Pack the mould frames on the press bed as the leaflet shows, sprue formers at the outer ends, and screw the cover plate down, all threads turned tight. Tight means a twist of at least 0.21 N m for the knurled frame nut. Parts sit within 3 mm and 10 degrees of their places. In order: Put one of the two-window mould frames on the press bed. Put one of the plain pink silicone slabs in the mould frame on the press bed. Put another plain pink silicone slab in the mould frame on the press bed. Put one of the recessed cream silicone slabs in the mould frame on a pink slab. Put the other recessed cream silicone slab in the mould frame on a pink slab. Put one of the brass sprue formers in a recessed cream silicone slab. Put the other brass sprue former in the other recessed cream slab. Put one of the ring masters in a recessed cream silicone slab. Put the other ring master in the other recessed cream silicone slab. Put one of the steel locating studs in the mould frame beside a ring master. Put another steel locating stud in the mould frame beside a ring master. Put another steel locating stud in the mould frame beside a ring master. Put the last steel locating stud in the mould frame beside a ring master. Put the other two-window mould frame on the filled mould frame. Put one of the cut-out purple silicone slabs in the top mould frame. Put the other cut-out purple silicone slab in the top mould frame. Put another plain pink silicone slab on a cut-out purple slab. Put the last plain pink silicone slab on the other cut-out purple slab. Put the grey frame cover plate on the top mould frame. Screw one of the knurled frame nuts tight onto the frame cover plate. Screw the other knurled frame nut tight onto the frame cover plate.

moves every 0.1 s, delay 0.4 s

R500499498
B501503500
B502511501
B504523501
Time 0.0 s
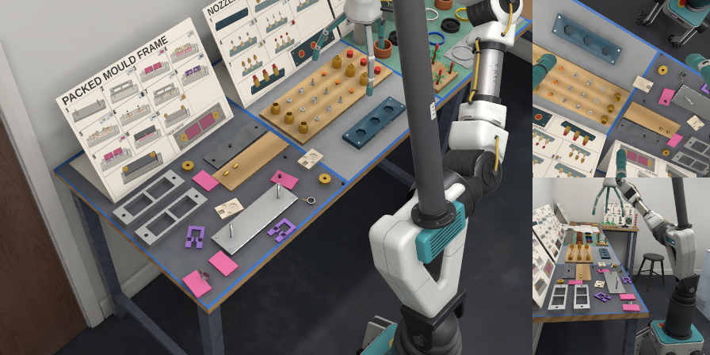C551 R555772559500600500429500430175t500404700i583548700m417548700e632741572

B506535501
B509546502
B510554503
B511560503
B512564503
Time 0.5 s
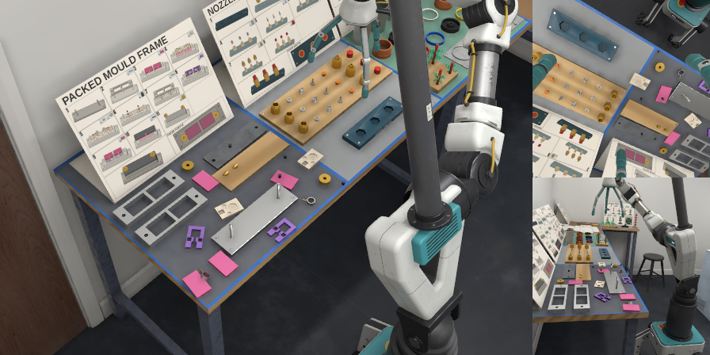C551 R550773557499600499429499430175t500404700i583548700m417548700e628741570

B512566503
B512565504
B512563504
B511559503
B510554503
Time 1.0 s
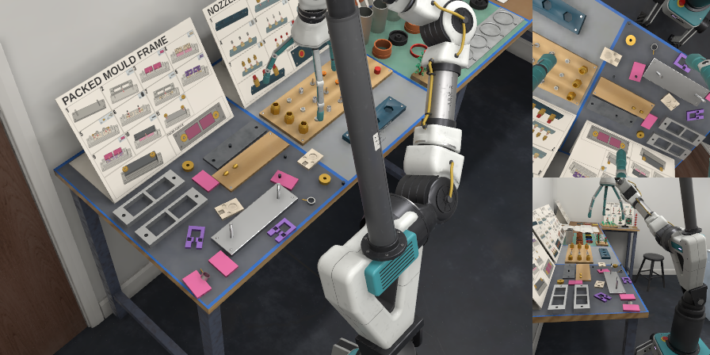C551 R522772537500600500430500429175t500404700i583548700m417548700e602740553

B508546503
B507536502
B505524501
B503512501
hold
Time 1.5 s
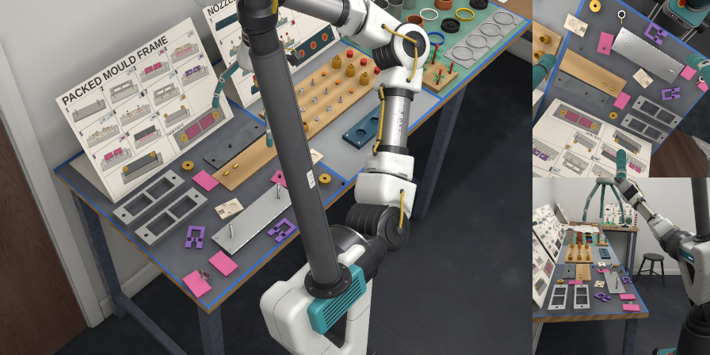C551 R495772518500600500431500428175t500404700i583548700m417548700e575741535

hold
hold
hold
hold
R498498496 B500500500
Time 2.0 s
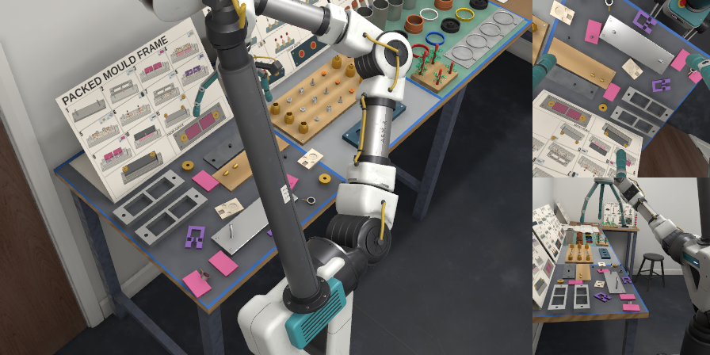C551 R487772513500600500431500428175t500404700i583548700m417548700e565742529

R499499497
hold
R500500499
Re503499501
hold
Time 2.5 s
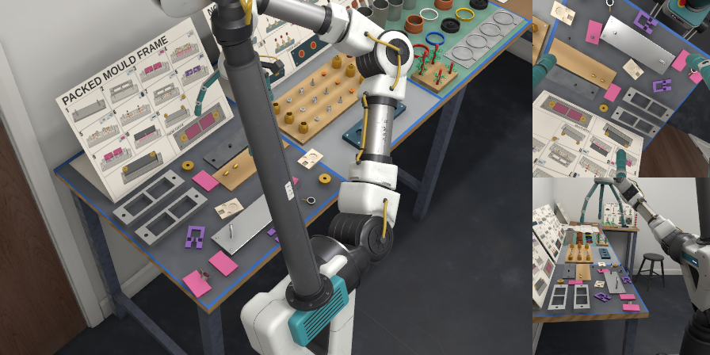C551 R487772513500600500431500428175t500404700i583548700m417548700e565741529

Re505495500
Re505495500
Re506493499
R500500498e506493500
Re506493499
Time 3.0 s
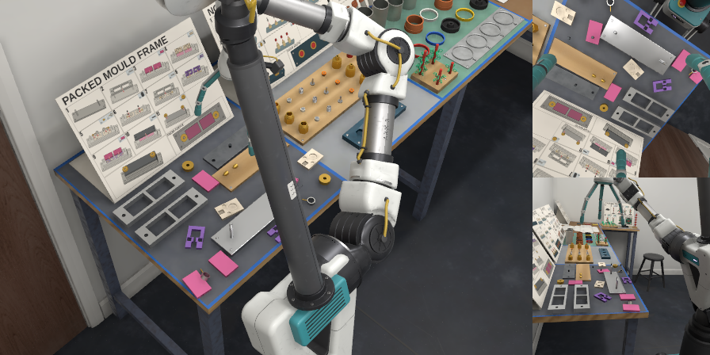C551 R488772513500600500431500428175t500404700i583548700m417548700e565740529

Re507491499
Re507490499
Re508489499
Re508488498
Re508487498
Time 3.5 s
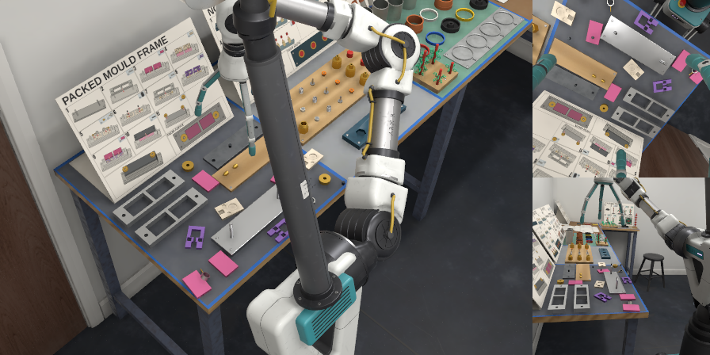C551 R488773514500600500431500428175t500404700i583548700m417548700e567736528

Re508486498
Re508485498
Re508485498
R500500499e508485498
Re507485498
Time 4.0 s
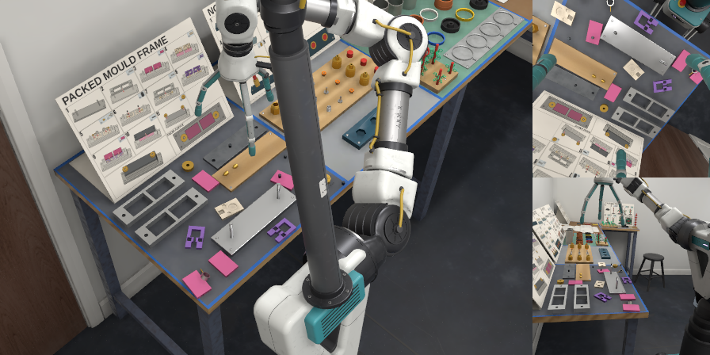C551 R487773514500600500431500428175t500404700i583548700m417548700e570731527

Re507485498
Re506486499
Re506485499
R500499498e506484499
Re506483499
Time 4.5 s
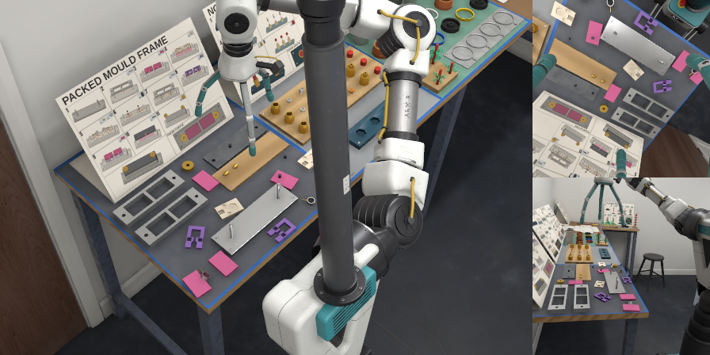C551 R488773514500600500431500428175t500404700i583548700m417548700e572723525

Re506483499
Re506483499
Re505484499
Re505485500
Re504484500
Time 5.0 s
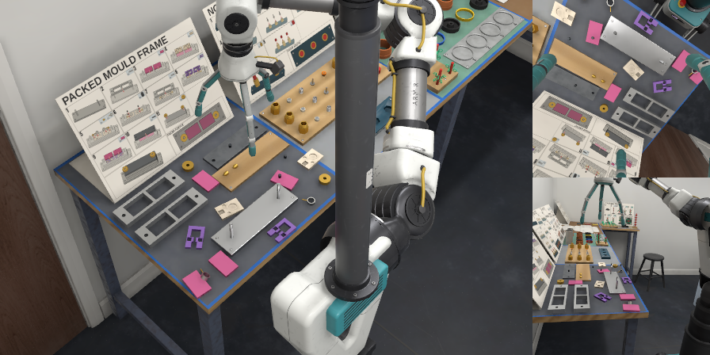C551 R488773514500600500431500428175t500404700i583548700m417548700e574715524

Re504483500
Re504483500
Re504484500
Re503486501
R500498498e503486501
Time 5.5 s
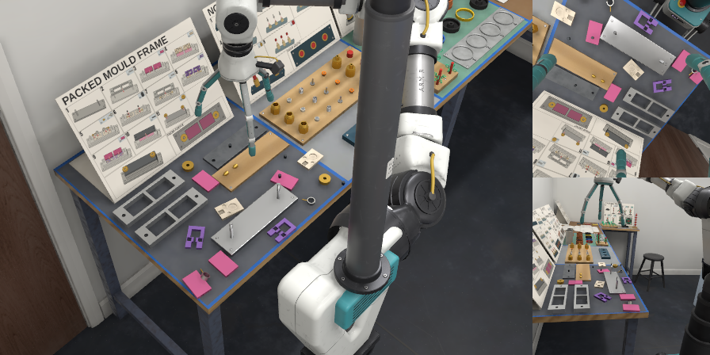C551 R488773514500600500431500428175t500404700i583548700m417548700e575707524

Re503486501
R501498498e503486501
Re502486502
Re502485502
Re501484502
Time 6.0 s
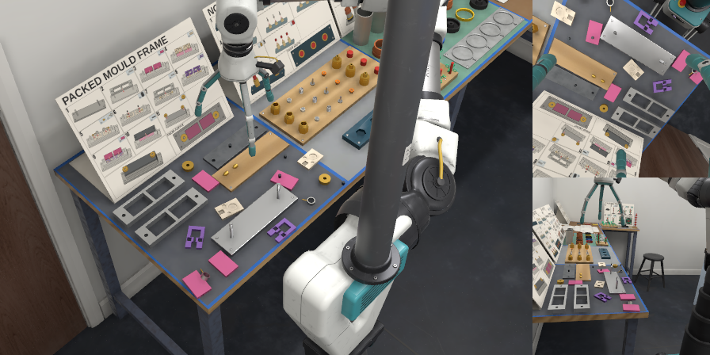C551 R487773514500600500431500428175t500404700i583548700m417548700e576699524

Re501484502
Re501484502
Re501485502
Re501487502
Re501489502
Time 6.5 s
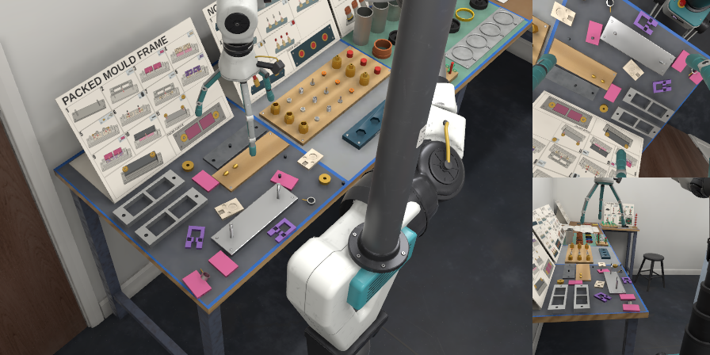C551 R488773514500600500431500428175t500404700i583548700m417548700e575692524

R500498498e501491502
Re501491502
hold
Re501494501
Re501494501
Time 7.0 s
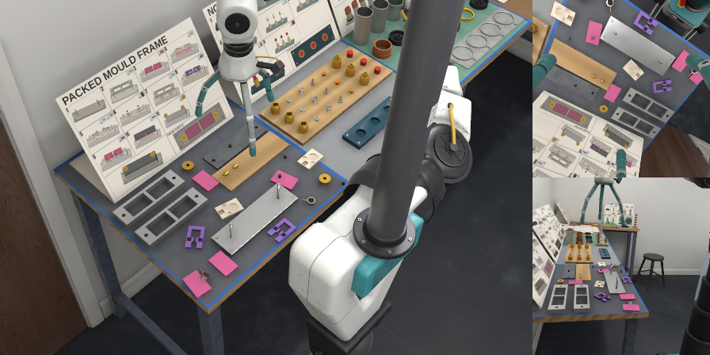C551 R488773514500600500431500428175t500404700i583548700m417548700e574685525

hold
Re502496501
R500498498
hold
hold
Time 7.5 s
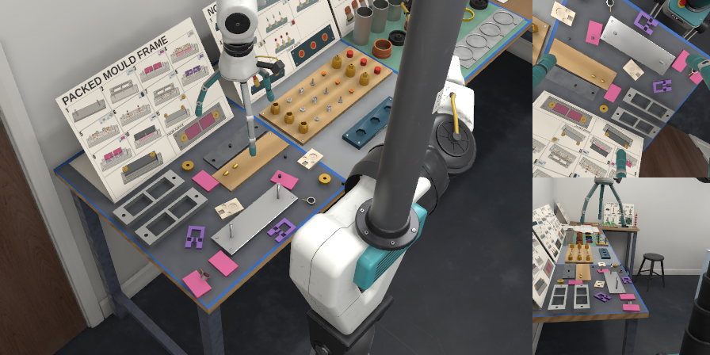C551 R488773514500600500431500428175t500404700i583548700m417548700e574681525

hold
R496504497500497500500t500505500i496498500m504498500
R492510495500493500500t500510500i491495500m509495500
R488517493500488500500t500512500i490494500m510494500
R485521492500484500500t500511500i491495500m509495500
R483525491500481500500t500511500i491495500m509495500
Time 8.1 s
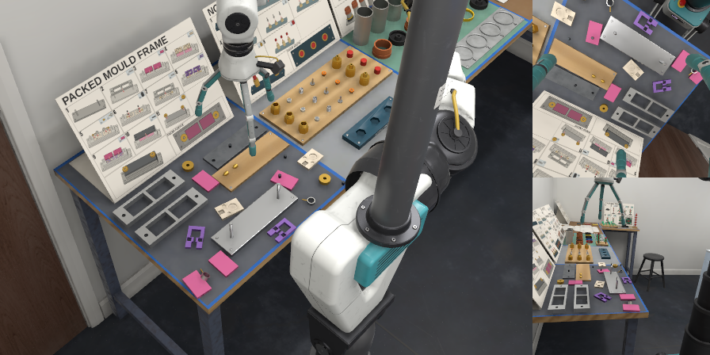C551 R488772514500600500431500428175t500404700i583548700m417548700e573680525

R480528490500478500500t500511500i491495500m509495500
R479530490500477501500t500511500i491495500m509495500
R478531489500476501500t500511500i491494500m509494500e473514501
R479531489501476501500t500511500i490494500m510494500
R479531489501476500500t500511500i490494500m510494500
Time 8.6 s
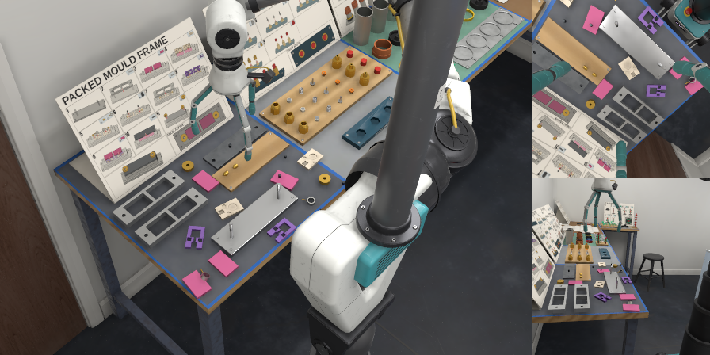C551 R482781511500600499447500415141t500424700i567539700m433539700e566683526

R479532489500476500500t500511500i490495500m510495500
R479532490500476500500t500501500i499500500m501500500
R479531490500476501500t500505500i493496500m507496500
R479531489500476501500t500502500i498499500m502499500
R479531489500476501500t500505500i496498500m504498500
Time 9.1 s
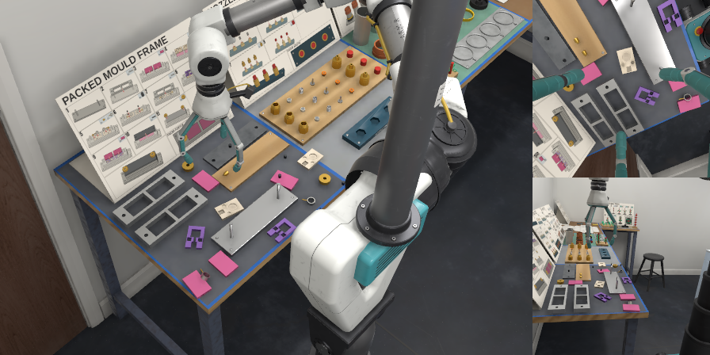C551 R473795507501600500481500402105t500442700i552530700m448530700e554689526

R479531489500476501500t500503500i497498500m503498500
R479531490501476501500t500508499i490494499m510494499
R479531490501476501500t500501500i498499500m502499500
R478531489501476501500t500498500i502501500m498501500
R478531489500477501500e474521489
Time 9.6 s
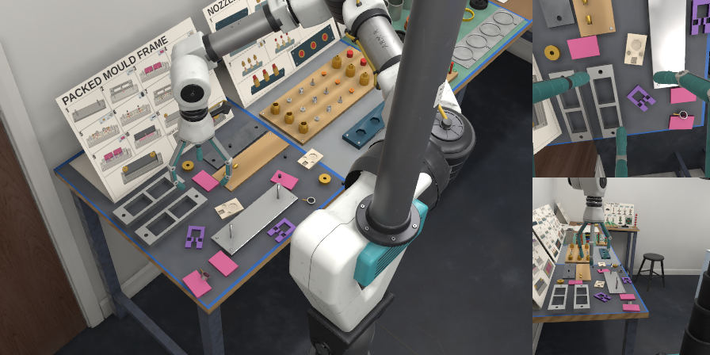C551 R463809503501600499517499401092t500448700i546527700m454527700e541698525

R479530489500477500500e475521488
R481529490500478500500
R483526491500480501500
R485522493500483501500
R488517494501488501500
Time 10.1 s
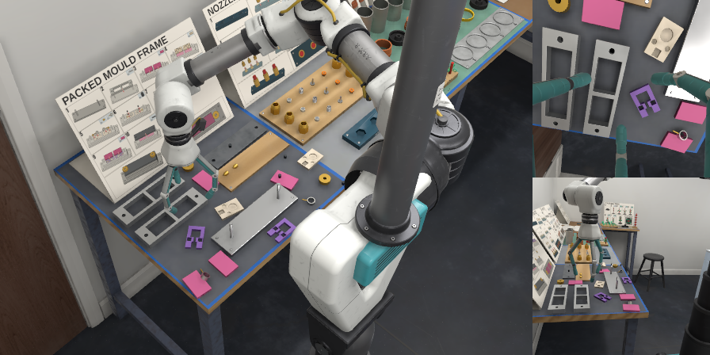C551 R454824499500600500551499414087t500450700i543525700m457525700e530707521

R491512495501493501500
R495508496
R498503498
hold
hold
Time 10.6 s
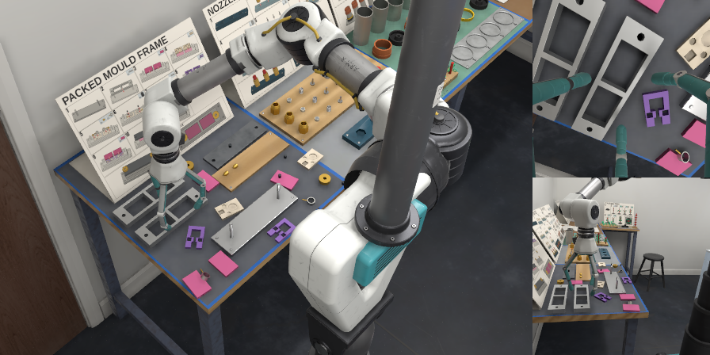C551 R447834497500600500571500430087t500450700i543525700m457525700e521715516

hold
hold
R500498498
R500497498
hold
R500498498
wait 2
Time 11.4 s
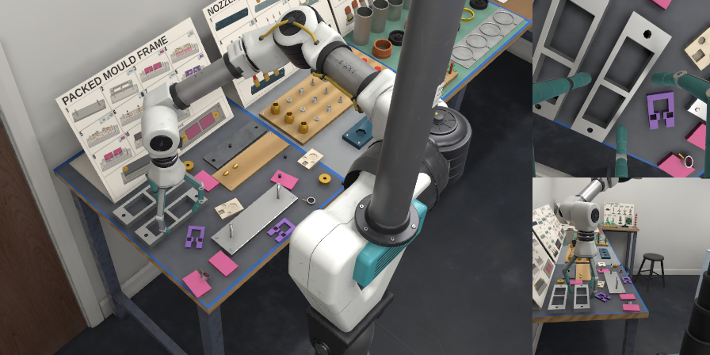C551 R446836496500600500572500431087t500450700i543525700m457525700e520717515

R501504499
R501509499
R501513499
R501512499
R501509499
R500506499
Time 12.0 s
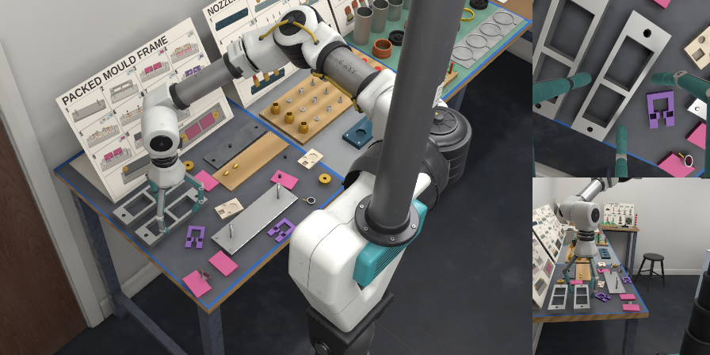C551 R446836496500600500572500431087t500450700i543525700m457525700e520717515

hold
hold
hold
hold
Rt500506500i495497500m505497500
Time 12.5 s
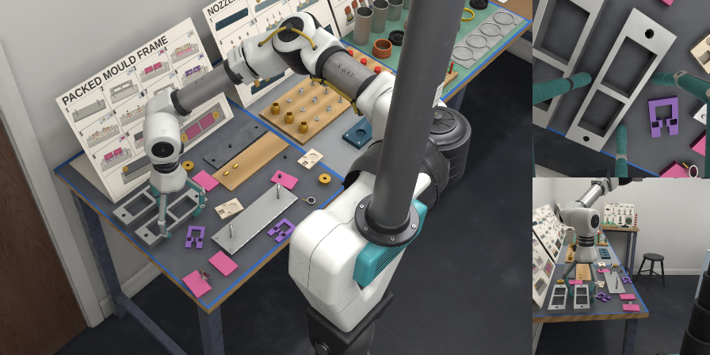C551 R446841496500600500572500431087t500450700i543525700m457525700e520720514

Rt500511500i490494500m510494500
Rt500512500i490494500m510494500
Rt500503499i496498499m504498499
Rt500508498i492494498m507494498
Rt500514497i487490497m513490497
hold
R500496499t500519498i489488498m512488498
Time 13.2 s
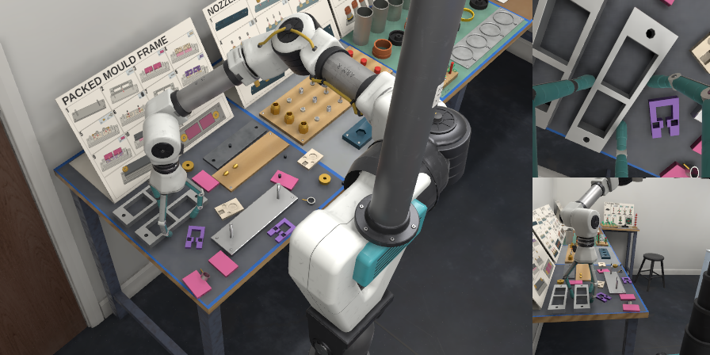C551 R446841496500600500572500431072t500456700i536522700m464522700e520721514

R500494499t500518498i492488498m508488498
R500491499t500517498i493487498m507487498
R501484498
R502472498i494486498m506486498
R507460499
